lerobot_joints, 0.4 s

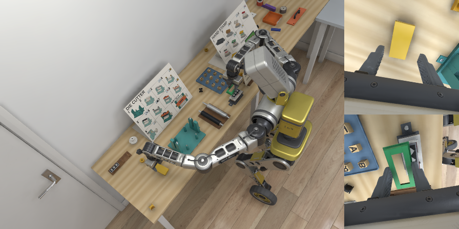R joints 92 39 -87 123 -87 93 1, 347 -114 99, 1 -1 -100, -99 12 -1, 37. L joints 85 62 -81 53 -95 93 -8, 487 542 78, -1 0 -100, 2 -100 0, 64. Torso joints 330. Base. Camera -162 883 1576, 42 -37 -83, -83 -53 -18
{"right_j1.pos": 91.9, "right_j2.pos": 39.5, "right_j3.pos": -87.0, "right_j4.pos": 122.8, "right_j5.pos": -87.1, "right_j6.pos": 93.2, "right_j7.pos": 0.6, "right_grip.pos": 33, "left_j1.pos": 85.4, "left_j2.pos": 61.9, "left_j3.pos": -80.7, "left_j4.pos": 52.7, "left_j5.pos": -94.7, "left_j6.pos": 93.2, "left_j7.pos": -8.3, "left_grip.pos": 59, "t1.pos": 330.2, "forward.pos": 0.0, "left.pos": 0.0, "turn_left.pos": 0.0}

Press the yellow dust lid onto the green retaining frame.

{"right_j1.pos": 89.3, "right_j2.pos": 39.9, "right_j3.pos": -88.5, "right_j4.pos": 127.5, "right_j5.pos": -89.7, "right_j6.pos": 91.3, "right_j7.pos": 4.7, "right_grip.pos": 23, "left_j1.pos": 84.0, "left_j2.pos": 61.4, "left_j3.pos": -80.9, "left_j4.pos": 51.6, "left_j5.pos": -94.6, "left_j6.pos": 91.6, "left_j7.pos": -9.2, "left_grip.pos": 59, "t1.pos": 330.8, "forward.pos": 0.1, "left.pos": 0.1, "turn_left.pos": 0.0}
